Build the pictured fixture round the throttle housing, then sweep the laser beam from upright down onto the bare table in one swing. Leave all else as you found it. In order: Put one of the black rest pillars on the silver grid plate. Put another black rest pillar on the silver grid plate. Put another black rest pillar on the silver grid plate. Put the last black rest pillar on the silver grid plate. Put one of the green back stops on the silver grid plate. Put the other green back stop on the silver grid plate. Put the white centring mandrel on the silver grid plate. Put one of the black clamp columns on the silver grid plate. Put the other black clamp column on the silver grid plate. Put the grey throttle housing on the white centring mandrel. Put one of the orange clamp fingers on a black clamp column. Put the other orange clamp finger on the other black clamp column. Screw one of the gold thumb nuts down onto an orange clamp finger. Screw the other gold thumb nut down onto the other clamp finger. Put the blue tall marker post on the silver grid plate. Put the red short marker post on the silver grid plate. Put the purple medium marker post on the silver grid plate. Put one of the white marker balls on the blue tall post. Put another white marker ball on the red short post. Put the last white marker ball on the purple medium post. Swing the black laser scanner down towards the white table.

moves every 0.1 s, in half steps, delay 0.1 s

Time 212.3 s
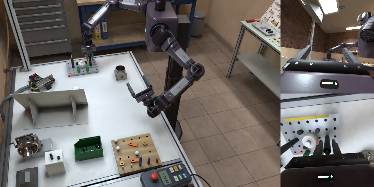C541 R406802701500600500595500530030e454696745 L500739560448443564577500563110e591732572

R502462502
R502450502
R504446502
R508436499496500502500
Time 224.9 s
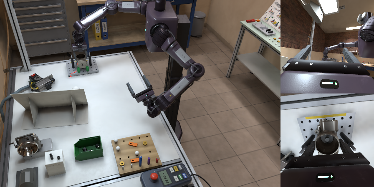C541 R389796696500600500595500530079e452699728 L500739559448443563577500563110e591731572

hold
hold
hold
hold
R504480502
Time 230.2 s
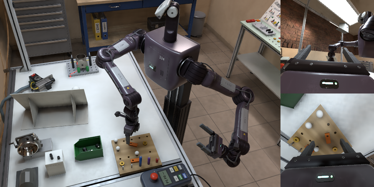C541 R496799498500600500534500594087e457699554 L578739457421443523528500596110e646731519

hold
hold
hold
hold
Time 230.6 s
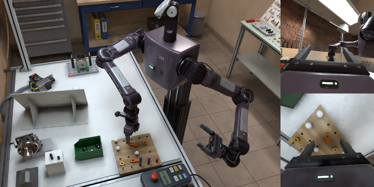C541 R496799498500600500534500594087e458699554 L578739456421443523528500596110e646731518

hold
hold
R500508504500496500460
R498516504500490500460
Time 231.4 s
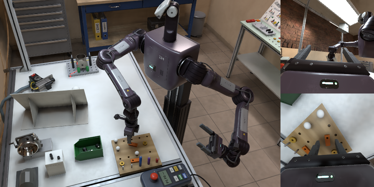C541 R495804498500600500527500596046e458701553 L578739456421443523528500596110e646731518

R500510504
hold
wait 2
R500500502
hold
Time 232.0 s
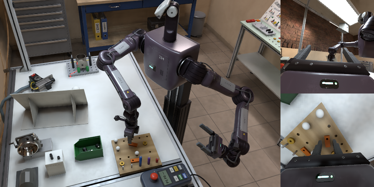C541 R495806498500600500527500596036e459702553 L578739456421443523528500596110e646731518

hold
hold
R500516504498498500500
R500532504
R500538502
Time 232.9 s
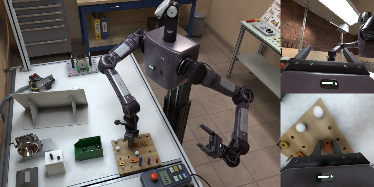C541 R495815498500600500527500596036e460708552 L578739456421443523528500596110e646731518

hold
R500498502500500500477
hold
hold
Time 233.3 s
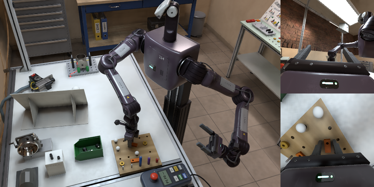C541 R495815498500600500526500596036e460708552 L578739457421443523528500596110e646731518

hold
hold
hold
hold
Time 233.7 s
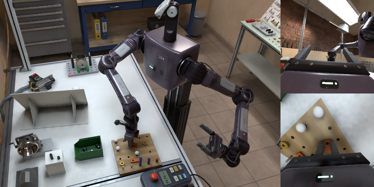C541 R495815498500600500526500596021e460708552 L578739456421443523528500596110e646731518

hold
R500478504
R493454512
R470440536500496500500e460454532
R444436563500492500500e438446554
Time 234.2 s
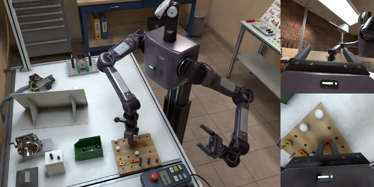C541 R493807501499600500525500597021e456702555 L578739456421443523528500596110e646731518

R429434578500490498500e429444576
R423436585498490498500e430446592
R422436587498488498500e437446602
R423436585496488500500
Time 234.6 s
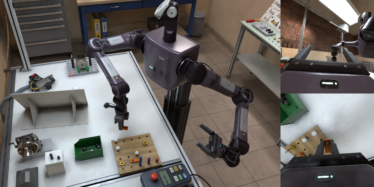C541 R476792518500600498517502598021e440689576 L578739457421443523528500596110e646731519

R425440585494488500500
R425440583492488498500
R425442581490490497500
R431448576490490497500e494480634
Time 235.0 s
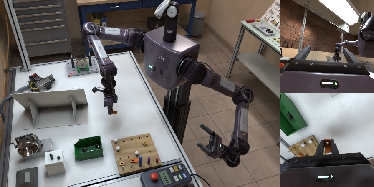C541 R459779536502600491509508599021e432682606 L578739456421443523528500596110e646731518

R450460557492492498500e504488598
R470474536496496500500e506494559
R485486517
hold
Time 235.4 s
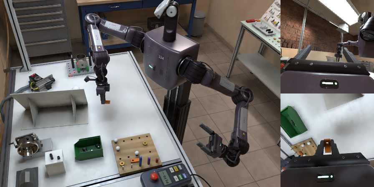C541 R451773545503599487505513599021e433681621 L578739457421443523528500596110e646731518

hold
hold
R500500504
hold
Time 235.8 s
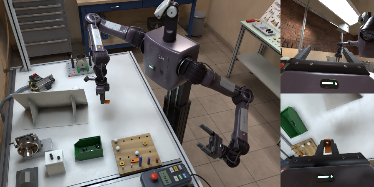C541 R451773544503599488505512599021e433680621 L578739456421443523528500596110e646731518

R500500506
R498500504
R498500504
hold
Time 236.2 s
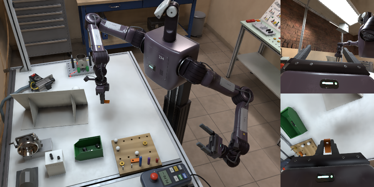C541 R451773545503599488505512599021e433681622 L578739457421443523528500596110e646731518

hold
B498496496
B494484485
B489471472
B487465466
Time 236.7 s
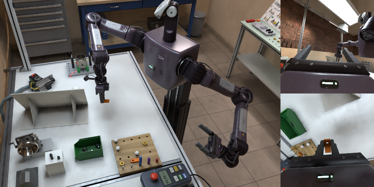C541 R449773551502599489508511599021e432681634 L573740458422443525531499595110e641731521

B488469470
B493482483
hold
hold
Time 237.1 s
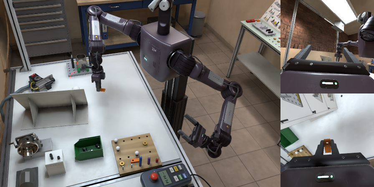C541 R441773575502599486516513598021e433681650 L558737474423444531537501593110e634731525

hold
hold
hold
hold
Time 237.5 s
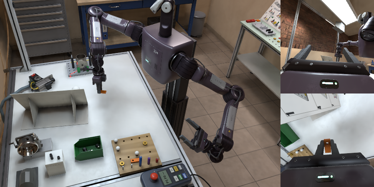C541 R443773569502599488515511598021e433681649 L561740468424443530537499593110e635731524

hold
hold
hold
R500476494494498500500
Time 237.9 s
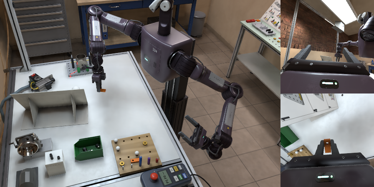C541 R442773571502599487515512598021e433681649 L560739470424443531537500593110e634731524

R492452501486498501500
R463432522476496504500
R433428542469492508500
R412454563475490512500
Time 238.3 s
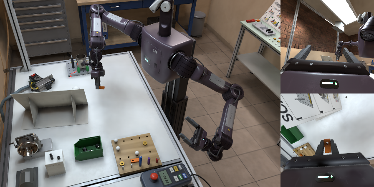C541 R439764571501597478513522597021e436681660 L560739469424443530537500593110e635731524

R399486576485490519500
R396506586499490520500
R402516594509490521500
R407522602513490519500
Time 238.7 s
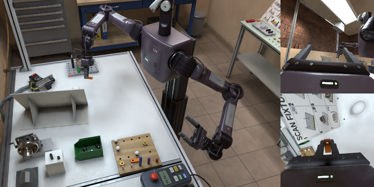C541 R415759590491594466500534594021e448693683 L560739470424443531537500593110e634731524

R411522609515492517500
R419520613517492515500
R425520618519492511500
R430520620519492509500
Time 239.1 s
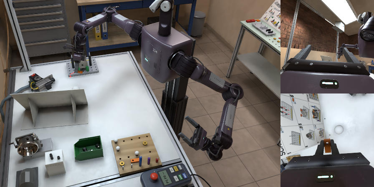C541 R396764613482595475490523597021e454698688 L560739470424443531537500593110e634731524

R436520622520490507500
R444520625520490503500
R452520627518490501500
R458520630518490501500
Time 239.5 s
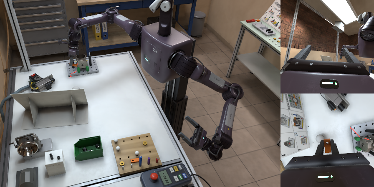C541 R384768636480597486483511598021e456700690 L560739470424443531537500593110e634731524

R464520634516492499500
R470518634516492497500
R474518631516490495500
R480518621514490495500
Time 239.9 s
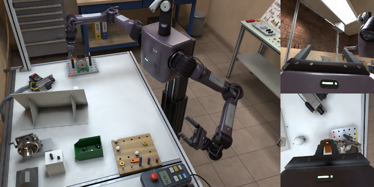C541 R375773666482598496477500597021e457700691 L560739470424443531537500593110e634731524

R487518607510492493500
R496518572505494486500e462480468 Le500500498
R502518534501498482500
R501512510499500482500
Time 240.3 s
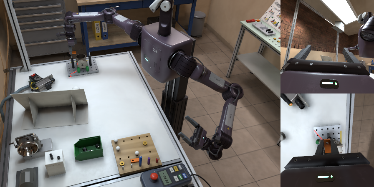C541 R372778689491600501470497595021e449697684 L560739471424443531537500593110e634731524

R506514500499500484500
hold
R504500500500500498500
hold
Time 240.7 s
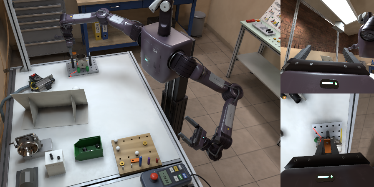C541 R372781689500600500470500595021e443696677 L560739470423443531537500593110e634731524

hold
hold
hold
hold
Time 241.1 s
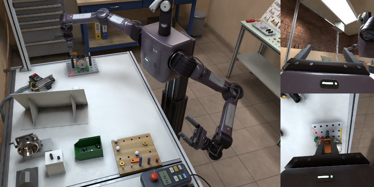C541 R372781690500600500470500595021e443696677 L560739470424443531537500593110e634731524

hold
hold
hold
hold
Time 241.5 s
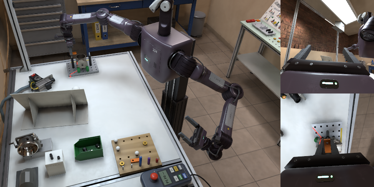C541 R372781690500600500470500595021e443696677 L560739470424443531537500593110e634731524

R504496496
R506496496
hold
R504496500
hold
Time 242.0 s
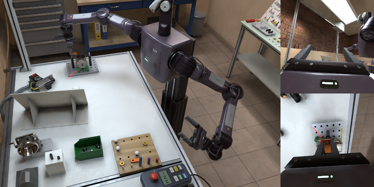C541 R373781689500600500470500595021e444696678 L560739470424443531537500593110e634731524

hold
R502500502
R500502506
R500504506
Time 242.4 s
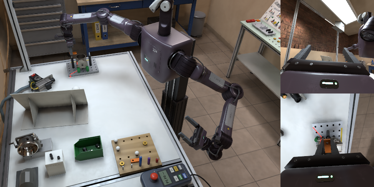C541 R373781689500600500470500595021e443696677 L560739470424443531537500593110e634731524

R502506502
R504508500
R504508500
R502508500
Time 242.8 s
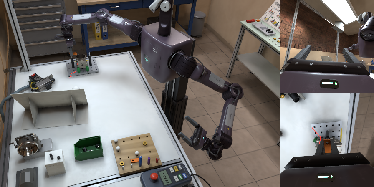C541 R372783690500600500470500595021e443697677 L560739470424443531537500593110e634731524

R504508500
R504508500
R502508500
R502508500
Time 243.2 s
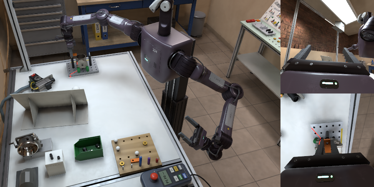C541 R372785690500600500470500595021e443697677 L560739470423443531537500593110e634731524

R504508500
R504508500
R504508500
R504508498
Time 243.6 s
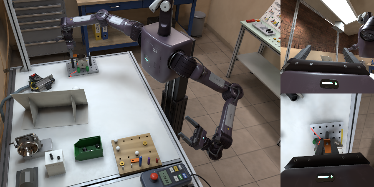C541 R372787690500600500470500595021e443698676 L560739470424443531537500593110e634731524

R504508498
R504508500
R504508500
R504498500
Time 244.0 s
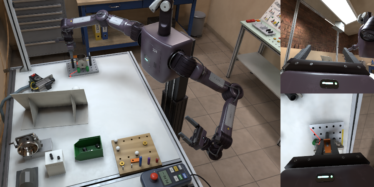C541 R372789690500600500470500595021e442699676 L560739470424443531537500593110e634731524

hold
hold
hold
hold
